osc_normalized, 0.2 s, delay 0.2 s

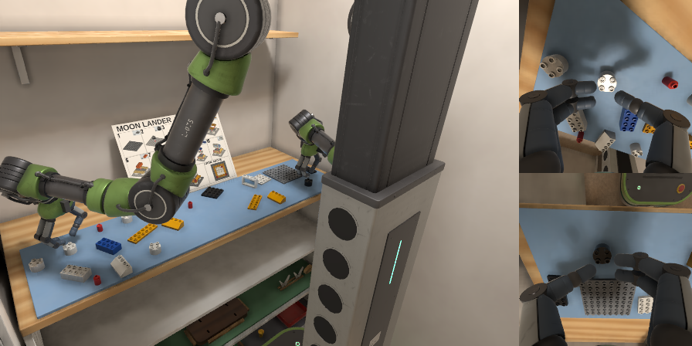R 360 -344 58, 0 0 -100, -11 99 0, 23, tips 0 -21 129, 12 19 131, -12 19 131. L 492 486 54, 0 0 -100, 43 -90 0, 23, tips 0 20 130, 12 -20 131, -12 -20 131. Base. Camera -393 564 626, 68 -59 -44, -64 -76 3

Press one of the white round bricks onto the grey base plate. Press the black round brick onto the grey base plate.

[-0.001, -0.008, -0.079, 0.000, 0.000, 0.000, 0.64, 0.000, 0.000, 0.000, 0.000, 0.000, 0.000, 0.000, 0.000, 0.000, 0.005, 0.002, -0.066, 0.000, 0.000, 0.000, 0.64, 0.000, 0.000, 0.000, 0.000, 0.000, 0.000, 0.000, 0.000, 0.000, 0.000, 0.000, 0.000]
